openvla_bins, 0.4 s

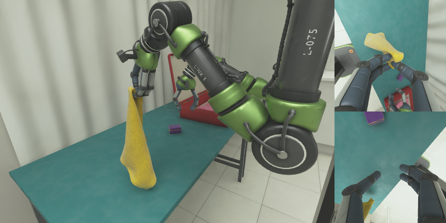R 90 -21 840, 4 94 33, 100 -4 0, 41, tips 0 -30 146, 12 28 147, -12 28 147. L -90 -60 550, -26 82 51, -55 -56 61, 0, tips 0 10 145, 12 -6 146, -12 -4 145. Base. Camera 473, -4 -94 -33

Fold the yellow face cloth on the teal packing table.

127 124 127 137 103 131 107 128 128 128 128 128 128 128 128 128 122 121 143 124 141 134 0 128 128 128 128 128 128 128 128 128 128 128 128
